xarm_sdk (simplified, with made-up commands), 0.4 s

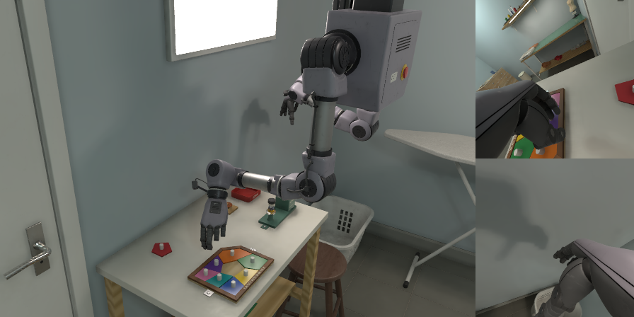R 480 -387 1079, 6 1 -100, 78 -62 4, 96, tips 15 -12 123, 26 105 124, 5 106 125, -16 106 122, -40 102 103. L 281 402 910, -1 2 -100, 50 -87 -2, 25, tips 15 -26 124, 22 -67 125, 5 -67 125, -11 -40 66, -27 -38 59. Base. Camera -421 1202 1671, 55 -73 -41, -80 -61 2
right.set_servo_cartesian([479.7, -387.2, 1079.0, 177.6, -2.5, 51.4])
right.set_gripper_position(850)
right.move_thumb(15.0, -12.0, 123.1)
right.move_index(25.9, 105.4, 124.4)
right.move_middle(5.0, 106.3, 125.3)
right.move_ring(-16.1, 106.2, 121.7)
right.move_little(-39.7, 102.0, 103.2)
left.set_servo_cartesian([280.6, 401.5, 910.1, -178.8, -0.3, 29.7])
left.set_gripper_position(224)
left.move_thumb(15.0, -26.4, 124.4)
left.move_index(22.2, -66.8, 125.5)
left.move_middle(5.0, -66.5, 125.1)
left.move_ring(-11.3, -39.9, 66.1)
left.move_little(-27.1, -37.9, 59.1)
base.move(0.0, 0.0, 0.0)

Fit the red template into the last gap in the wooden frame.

right.set_servo_cartesian([479.6, -387.1, 1078.9, 177.6, -2.5, 51.4])
left.set_servo_cartesian([365.5, 440.2, 910.0, -179.2, -0.1, 16.4])
left.set_gripper_position(227)
left.move_thumb(14.9, -25.9, 124.4)
left.move_index(22.0, -66.6, 125.5)
left.move_middle(5.0, -66.6, 125.1)
left.move_ring(-11.5, -39.7, 65.7)
left.move_little(-27.4, -38.0, 58.9)
base.move(0.0, 0.1, 0.0)
